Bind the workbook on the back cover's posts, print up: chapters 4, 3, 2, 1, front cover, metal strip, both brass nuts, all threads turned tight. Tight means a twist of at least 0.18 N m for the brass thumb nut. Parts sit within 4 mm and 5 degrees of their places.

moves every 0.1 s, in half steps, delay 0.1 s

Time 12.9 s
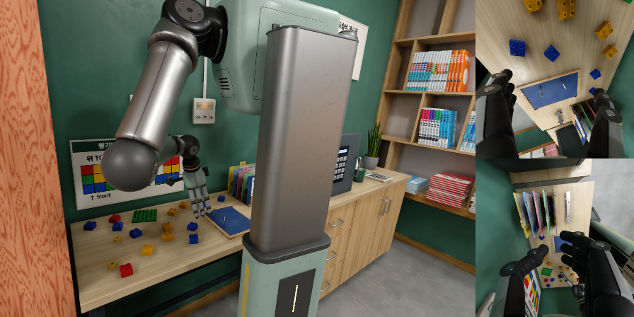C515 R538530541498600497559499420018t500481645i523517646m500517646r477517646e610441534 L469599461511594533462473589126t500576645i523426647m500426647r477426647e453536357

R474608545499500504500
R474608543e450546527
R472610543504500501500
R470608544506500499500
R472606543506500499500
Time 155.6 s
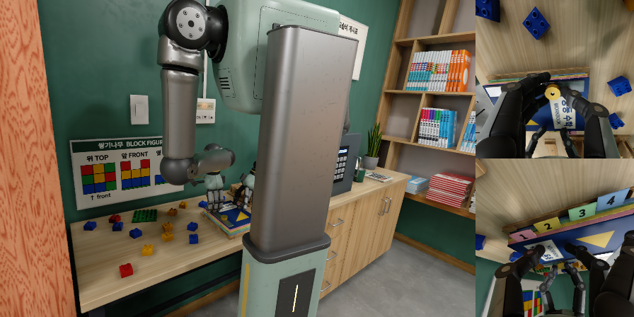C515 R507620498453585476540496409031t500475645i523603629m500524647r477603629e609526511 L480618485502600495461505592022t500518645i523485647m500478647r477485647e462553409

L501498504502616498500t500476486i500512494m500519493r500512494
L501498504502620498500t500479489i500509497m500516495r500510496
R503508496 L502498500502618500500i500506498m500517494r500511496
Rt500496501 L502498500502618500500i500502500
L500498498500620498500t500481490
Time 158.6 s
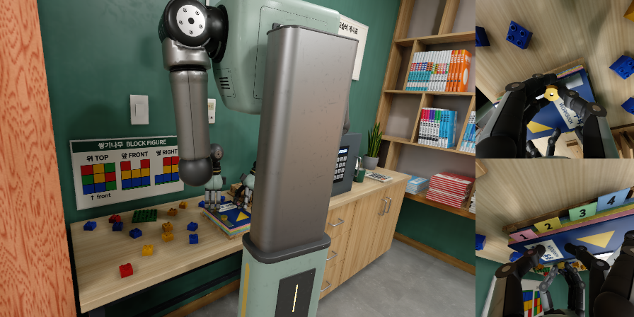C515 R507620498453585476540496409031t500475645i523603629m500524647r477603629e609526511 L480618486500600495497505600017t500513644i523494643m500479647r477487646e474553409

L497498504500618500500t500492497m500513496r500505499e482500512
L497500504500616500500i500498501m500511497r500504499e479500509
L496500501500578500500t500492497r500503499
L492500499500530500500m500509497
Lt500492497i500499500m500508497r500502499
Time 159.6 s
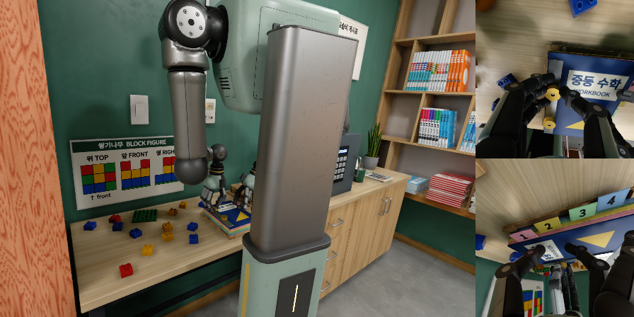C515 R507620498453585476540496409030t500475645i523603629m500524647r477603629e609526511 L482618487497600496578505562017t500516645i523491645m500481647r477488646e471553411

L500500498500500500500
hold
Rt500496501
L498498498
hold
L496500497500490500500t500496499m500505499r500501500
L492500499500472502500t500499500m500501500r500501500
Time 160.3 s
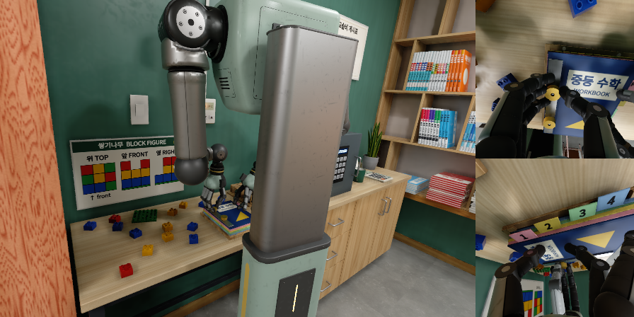C515 R507620498453585476540496409031t500475644i523603629m500524647r477603629e609526511 L482618487497600496578505563017t500515645i523491645m500480647r477487646e471553411

L488500498500468502500t500501500m500499500r500499500
L490500499500476502500i500499500
L492498499502466500500t500500499i500498500m500498500r500499500
L492498497502426500500t500500499i500497500m500498500r500499500
L493498493500394500500t500503499i500495500m500495500r500496499
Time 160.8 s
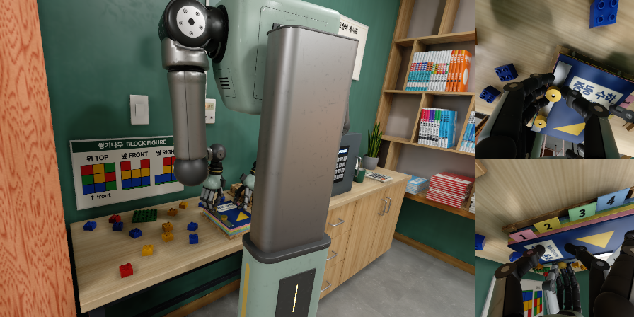C515 R507620498453585475540496409031t500475644i523603629m500524647r477603629e609526511 L480618486497600496553505584021t500518645i523490645m500479647r477485647e471553409

Rt500497502 L497496494500384500500t500508500i500488501m500493500r500491499
L501496494502382500500t500509500i500488501r500489499
L501498492502382502500i500490502r500491500
L501498490500380500500m500500499r500497500
L501498492500382500500i500497501m500502500r500501501
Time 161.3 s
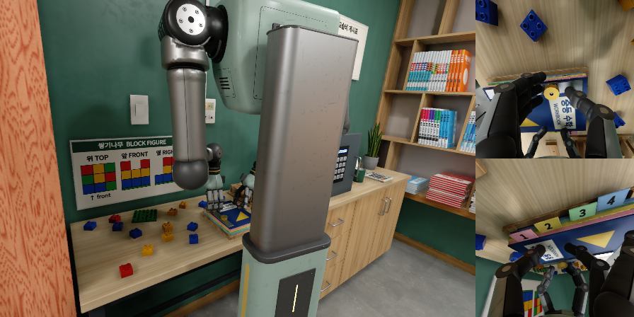C515 R507620498453585476540496409030t500475645i523603629m500524647r477603629e609526511 L480618485503600496448505585036t500526645i523477646m500472647r477473646e472553402

L505500493500384500500
L505500495500382502500
L505500495500382502500m500501500r500501500
Rt500496501 L506498497502384500500
L506500497500384500500
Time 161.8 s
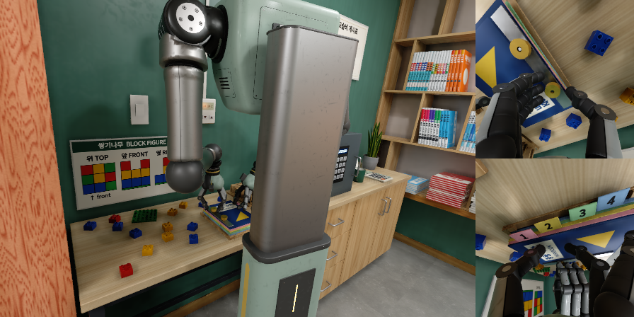C515 R507620498453585476540496409030t500475645i523603629m500524647r477603629e609526511 L481618484505600500400505491035t500527645i523475647m500474647r477474647e470552395

L506500499500382500500
L504498501500380502500
L504498503500380502500
L503500505500382500500
L504500503500382500500
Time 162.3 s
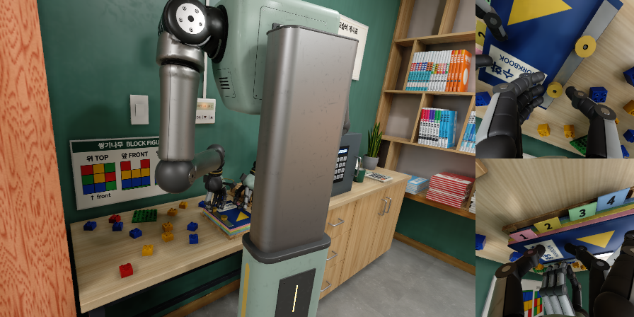C515 R507620498453585476540496409031t500475645i523603629m500524647r477603629e609526511 L482618485502600505464505407035t500527645i523475647m500474647r477474647e464552394

L501500504500382502500e483504536
L499500504500382502500
L499498504500382500500
L497500504500382500500
L497500504498384500500
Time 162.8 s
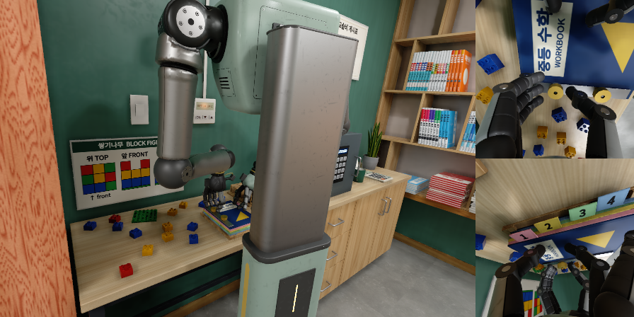C515 R507620498453585476540496409031t500475645i523603629m500524647r477603629e609526511 L482618486497600504569505427035t500527645i523475647m500474647r477474647e461553402

L495500503498386502500
L494498501500386502500e487500537
L494498501500386502500e490500517
L492500499498384500500e495500509
L492500497500382500500e499500506
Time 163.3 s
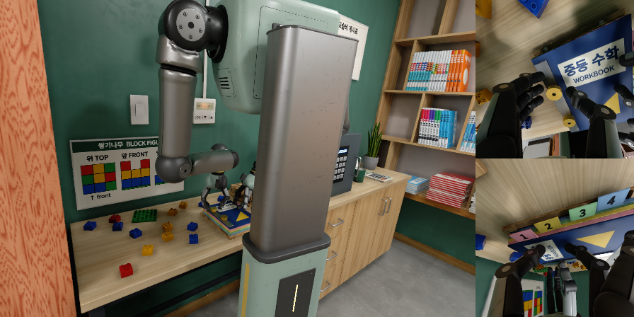C515 R507620498453585476540496409031t500475645i523603629m500524647r477603629e609526511 L481618487495600498596505527035t500527645i523475647m500474647r477474647e458553412

L495500495500382502500e504500501
L495500495498382502500e506500497
L495500493500382500500e511502493
L495500493500380500500e515502492
L497500494500382500500e515502492
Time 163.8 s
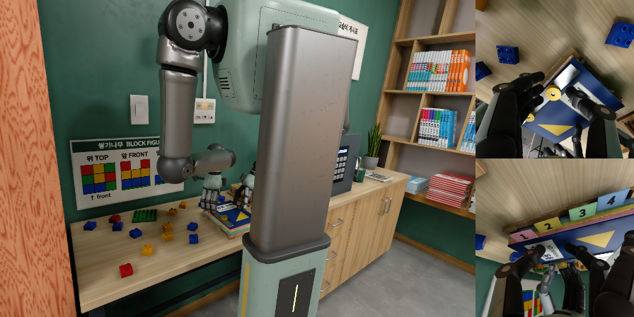C515 R507620498453585476540496409031t500475645i523603629m500524647r477603629e609526511 L480618486499600495518505598035t500527645i523475647m500474647r477474647e460553411

L499502492500382502500e517500496
Rt500495502 L501502494498402502500e515500496
L501500496500448500500
L498498498500482500500
hold
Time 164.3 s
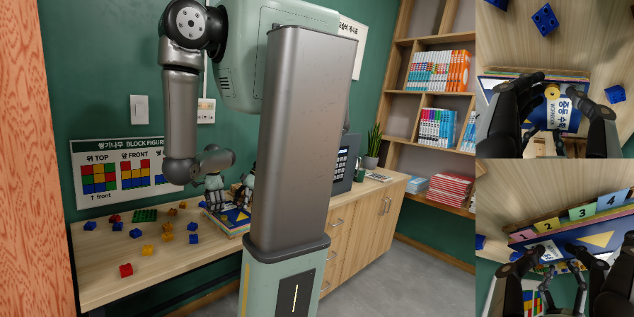C515 R507620498453585476540496409031t500475645i523603629m500524647r477603629e609526511 L480618485503600496442505581035t500527645i523475647m500474647r477474647e464553409

Rt500496501
L498500498500502500500t500498501i500503500m500504500r500503500
L498500500500506500500t500495501i500506500m500507500r500507500
L500500500500510500500t500491500i500509500m500510500r500510500
L500500500500512500500t500489500i500505500m500503500r500505500
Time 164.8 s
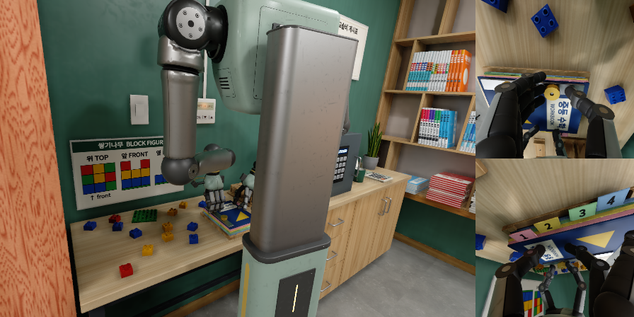C515 R507620498453585476540496409031t500475645i523603629m500524647r477603629e609526511 L480618485503600495444505583030t500525645i523479647m500478647r477478647e463553410

L498500500502514500500t500494500i500505500m500500499r500506500
L498500500502516500500t500495500i500505500r500505500
L498500500500534498500t500496498i500503499m500507498r500503499
L498500502500574498500t500487494i500506497m500512497r500506497
L499500504500606500500t500483492i500507497m500514496r500508496
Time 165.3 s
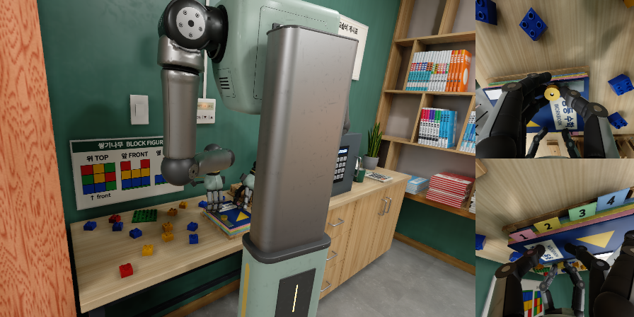C515 R507620498453585476540496409031t500475645i523603629m500524647r477603629e609526511 L480619485502600495466506594020t500516645i523486646m500479647r477485647e463553409

L499498504502618500500t500482491i500507497m500514496r500509496
L501498504502618498500t500480490i500506498m500516495r500510496
Rt500496501 L502498502502618498500t500479489i500505498m500517495r500511496
L500498500500618500500t500478488i500504498m500518494r500512495
L500498500500618500500t500478489i500503499r500512496
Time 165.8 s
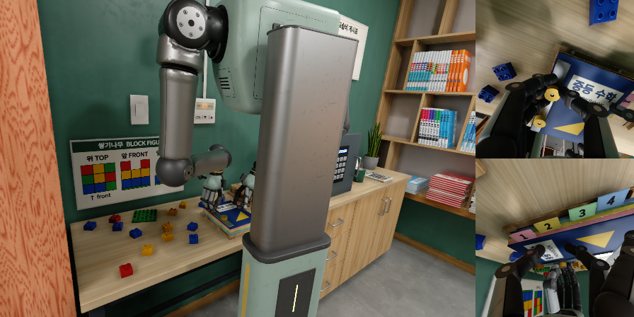C515 R507620498453585476540496409031t500475645i523603629m500524647r477603629e609526511 L481619487496600496568505573016t500514644i523495642m500480647r477487646e461553406

L498498498502622498500t500479489i500501500r500510496
Rt500497501 L498498498502620498500
L496498497500618498500t500480490i500499501m500516495
L496498497500620498500t500480491m500515495r500509497
L495498495500618498500
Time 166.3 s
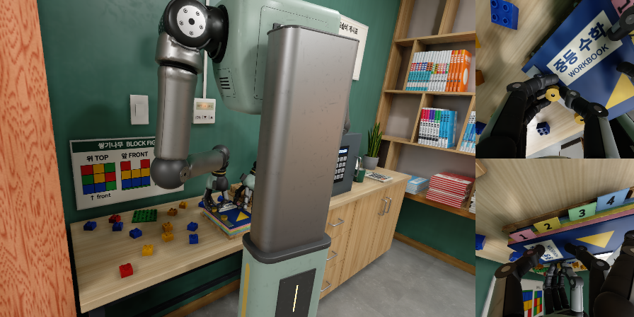C515 R507620498453585476540496409031t500475645i523603629m500524647r477603629e609526511 L483619487495600501595505470016t500515644i523496642m500481647r477488645e459553401

L495498495502618500500t500480491i500499500r500507497
L492498497502620500500t500481491m500513496
L490498497500618498500r500506498
L490498497500618498500i500499501r500505498
L488498498500620500500t500482492
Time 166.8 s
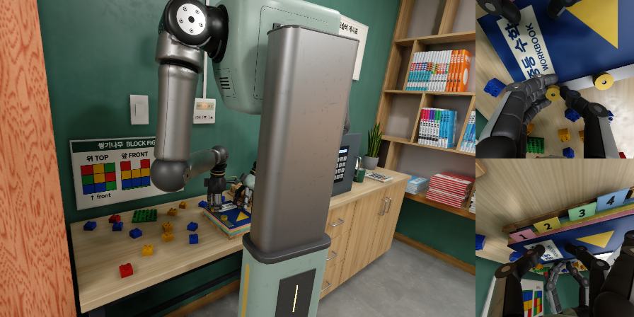C515 R507620498453585476540496409031t500475645i523603629m500524647r477603629e609526511 L484619485499600505514505401017t500516644i523495642m500481647r477489646e461552396

Rt500498501 L488498500500618500500
L486498502500618500500e525504522
L486498502500618500500e526504532
L485498504500618500500r500504499
L487498506500618500500t500484493i500499500
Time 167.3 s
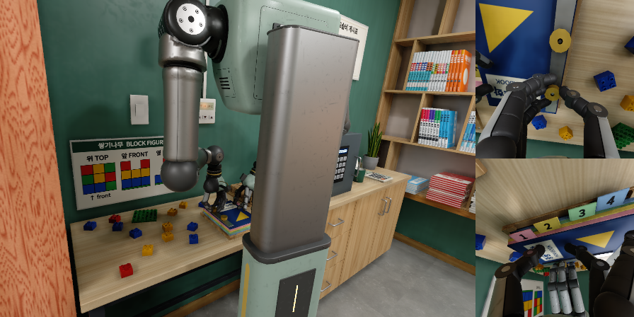C515 R507620498453585476540496409031t500475645i523603629m500524647r477603629e609526511 L482619483504600503417505444017t500515644i523495643m500480647r477489645e466553398

L489498509500616500500t500485493
L491498509500614500500t500487494r500504498e528500534
L491498509500612500500i500499500e524498519
L493498509500614500500t500488495e516498514
L493498507500616500500e506500515
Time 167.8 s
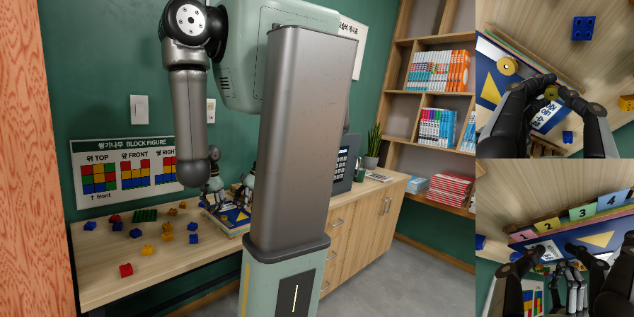C515 R507620498453585476540496409031t500475645i523603629m500524647r477603629e609526511 L480619484505600498412506547018t500514644i523494643m500479648r477488646e473553406

L495498507500620502500e500500514
L495498507500620502500t500487494m500517494e492502513
Rt500497502 L495498505500612500500e489502509
L495498503500584500500
R498498498500500500500 L499500496500478500500e502500500
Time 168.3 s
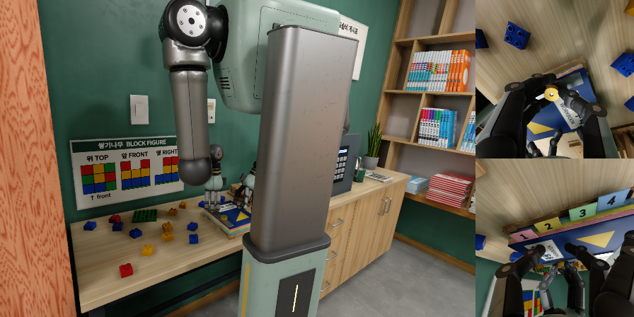C515 R507620498453585475540496409030t500475645i523603629m500524647r477603629e609526511 L481619486501600494498506600017t500514644i523493643m500479647r477488646e474553409

L497500495
hold
Rt500498500 Li500501500r500507498
hold
R500502498 L498498498500504500500t500482491i500503499m500519493r500510497
Rt500499500 L498498500502524502500t500475486i500507497m500523491r500514495e492500499
